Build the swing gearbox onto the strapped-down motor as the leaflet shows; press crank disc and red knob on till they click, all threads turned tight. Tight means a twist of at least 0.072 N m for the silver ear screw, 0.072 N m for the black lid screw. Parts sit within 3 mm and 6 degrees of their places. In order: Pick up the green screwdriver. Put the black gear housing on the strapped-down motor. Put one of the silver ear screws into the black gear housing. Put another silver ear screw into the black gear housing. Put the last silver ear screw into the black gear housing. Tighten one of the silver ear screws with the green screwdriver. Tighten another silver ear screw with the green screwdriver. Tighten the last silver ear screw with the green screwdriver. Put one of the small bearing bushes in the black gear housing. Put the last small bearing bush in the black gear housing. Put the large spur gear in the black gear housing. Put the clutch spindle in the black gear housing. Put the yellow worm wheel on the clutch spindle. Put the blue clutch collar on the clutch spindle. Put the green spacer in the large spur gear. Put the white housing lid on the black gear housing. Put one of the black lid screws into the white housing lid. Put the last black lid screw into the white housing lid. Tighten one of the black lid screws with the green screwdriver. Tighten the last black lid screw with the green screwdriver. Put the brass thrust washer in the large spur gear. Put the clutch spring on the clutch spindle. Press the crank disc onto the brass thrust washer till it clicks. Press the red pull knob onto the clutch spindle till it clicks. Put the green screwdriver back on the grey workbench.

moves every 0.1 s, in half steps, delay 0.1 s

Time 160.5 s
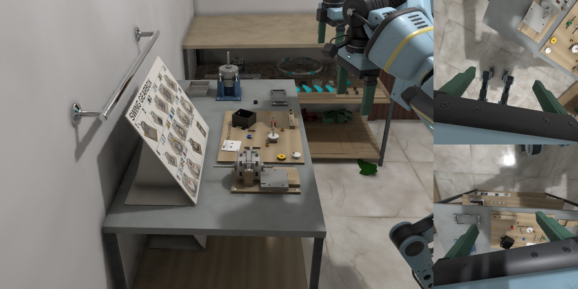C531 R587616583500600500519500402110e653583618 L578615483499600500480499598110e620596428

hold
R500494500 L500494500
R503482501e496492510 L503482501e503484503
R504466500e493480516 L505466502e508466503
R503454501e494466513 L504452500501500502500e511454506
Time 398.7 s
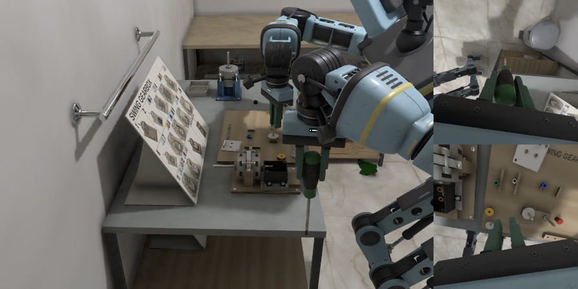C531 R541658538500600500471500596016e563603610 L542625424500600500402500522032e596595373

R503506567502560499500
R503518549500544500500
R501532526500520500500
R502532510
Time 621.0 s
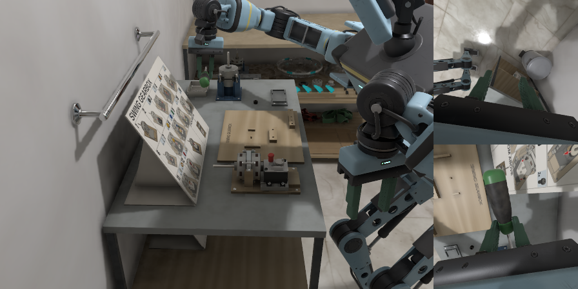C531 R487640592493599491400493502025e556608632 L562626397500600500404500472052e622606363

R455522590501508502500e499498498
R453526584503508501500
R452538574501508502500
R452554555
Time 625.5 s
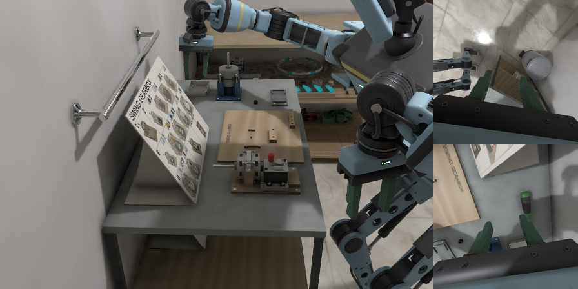C531 R482642603493600494401494510052e555610631 L562626397500600500404500472052e622605363

R549482401503498495500
R546482400503500495500
R546482400503500495500
R546482400503500495500
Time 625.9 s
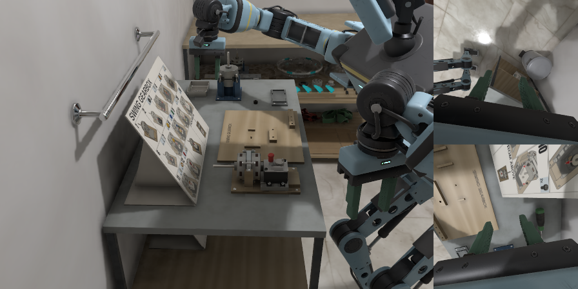C531 R490638585495600496401495509052e552607629 L562626397500600500404500472052e622605363

R547482401
R547482403501500496500e464480459
R547482403503500495500e462472451
R539492417
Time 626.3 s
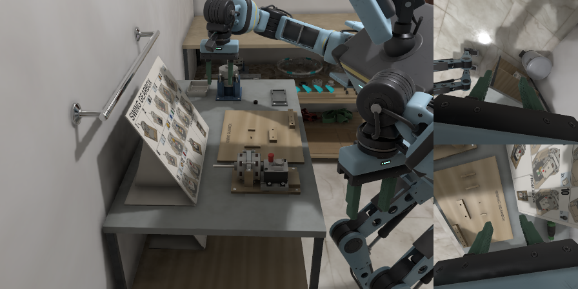C531 R502634560498600499400498509052e545604621 L562626397500600500404500472052e622605363

R526512442501500497500
R514522471
hold
hold
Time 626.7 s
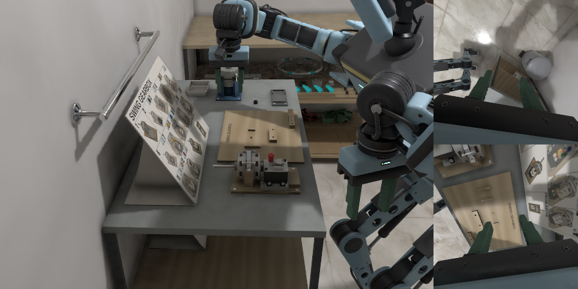C531 R508635547500600500400500510052e539602614 L562626397500600500404500472052e622605363

R500500500
hold
hold
hold
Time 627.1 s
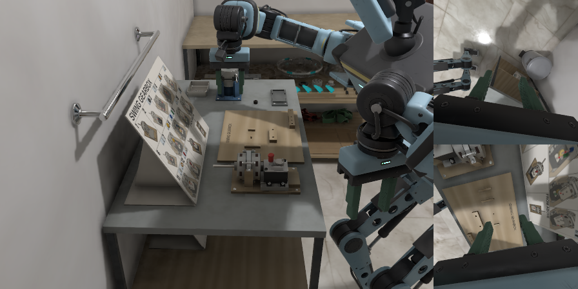C531 R508635547500600500400500510052e539602614 L562626397500600500404500472052e622605363

hold
hold
hold
hold
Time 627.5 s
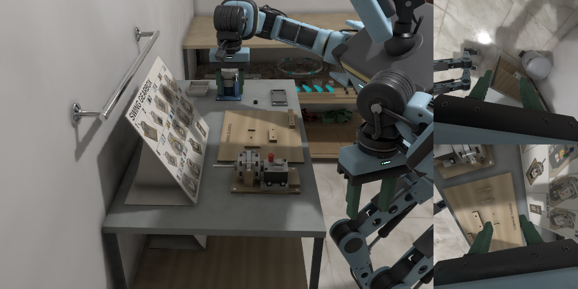C531 R508635547500600500400500509052e539602614 L562626397500600500404500472052e622605363

done
